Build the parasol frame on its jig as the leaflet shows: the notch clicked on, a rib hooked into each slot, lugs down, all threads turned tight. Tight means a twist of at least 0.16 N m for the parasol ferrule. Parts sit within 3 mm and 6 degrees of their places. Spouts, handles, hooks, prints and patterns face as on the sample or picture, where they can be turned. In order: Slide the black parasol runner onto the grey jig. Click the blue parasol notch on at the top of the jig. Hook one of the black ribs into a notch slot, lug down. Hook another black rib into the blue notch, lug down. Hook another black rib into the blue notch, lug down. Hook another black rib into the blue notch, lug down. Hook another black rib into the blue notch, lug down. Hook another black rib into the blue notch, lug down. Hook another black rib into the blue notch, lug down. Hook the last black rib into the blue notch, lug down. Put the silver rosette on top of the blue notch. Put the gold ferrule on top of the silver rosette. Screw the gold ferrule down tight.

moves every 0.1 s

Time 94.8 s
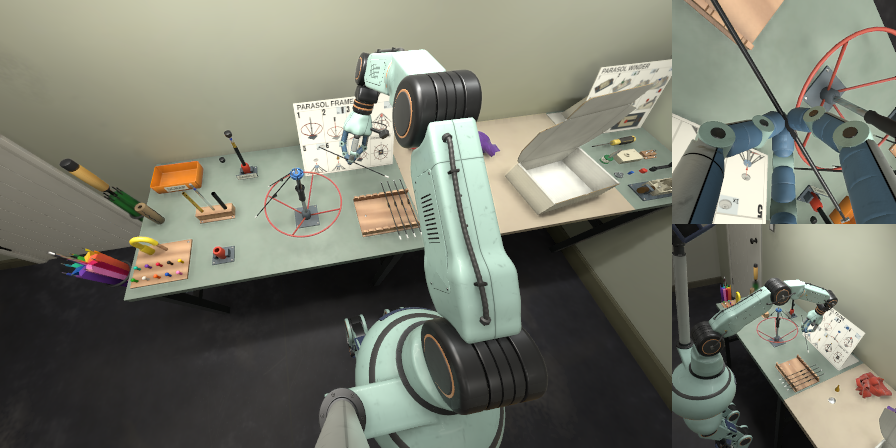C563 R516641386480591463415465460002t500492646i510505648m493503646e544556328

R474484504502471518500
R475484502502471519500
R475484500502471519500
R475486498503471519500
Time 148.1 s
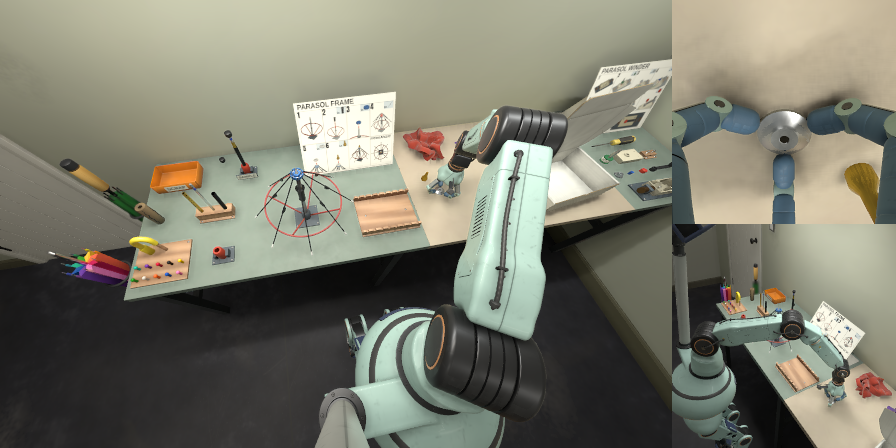C563 R614692389501600500430500572039t500472632i524514632m477513632e588572330

Ri496498500m504498500
Ri500500501m500501500
Rt500499499i499499499m502499499
Rt500501498i495497497m505497497
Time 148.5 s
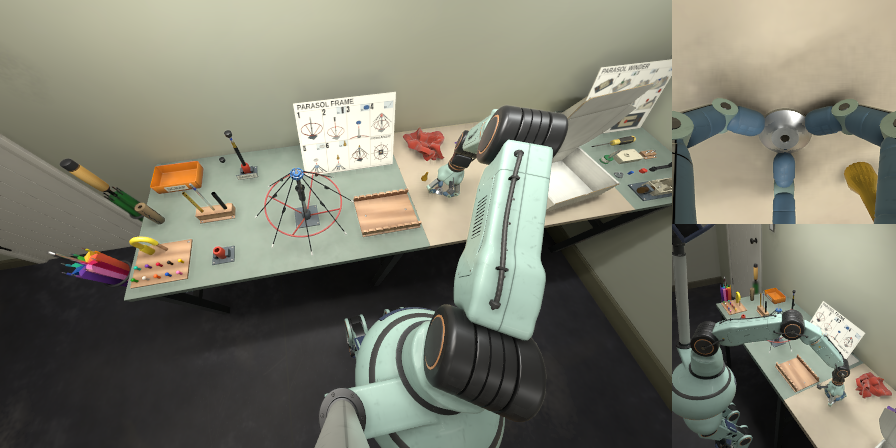C563 R614691389501600500430500572035t500475633i522513633m478513633e588572330

hold
Rt500502499
Rm505498498
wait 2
R500496500
R500489501
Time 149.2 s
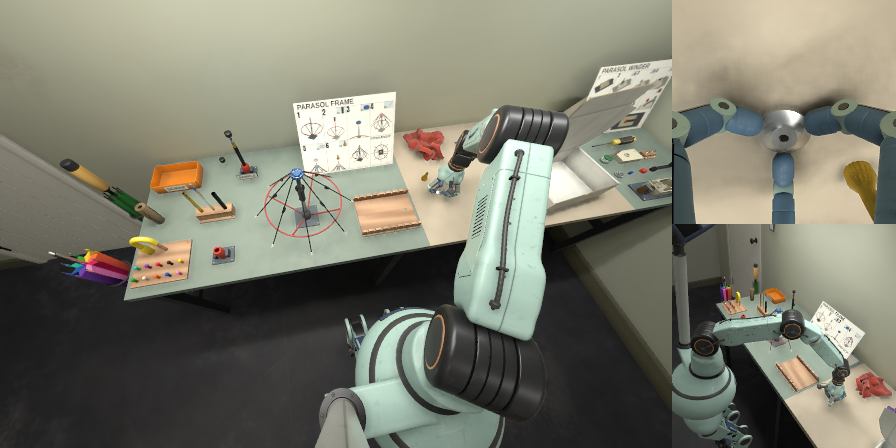C563 R614690389501600500430500572035t500474632i522512632m478512632e588571330

R499478502
R495468502
R483456504502499500500
R469451506504499499500
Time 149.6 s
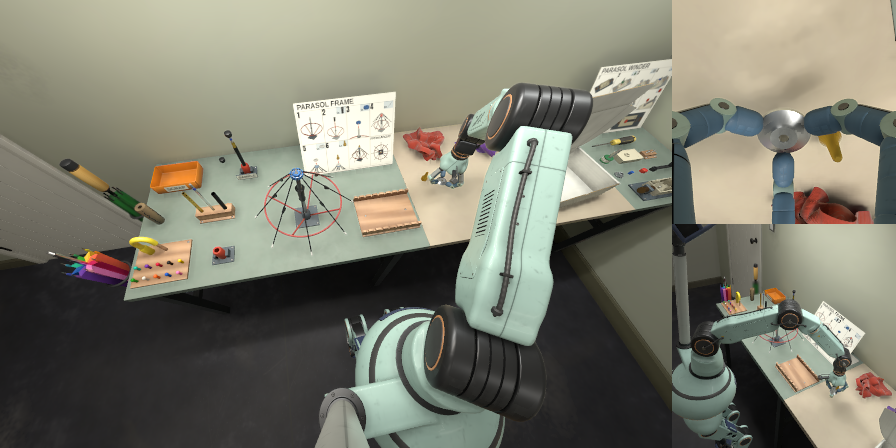C563 R609674391501600503430499571035t500474632i522512632m478512632e585560327

R454455506505499499500
R444464504506499499500
R439472502508499500500
R436475499509499500500
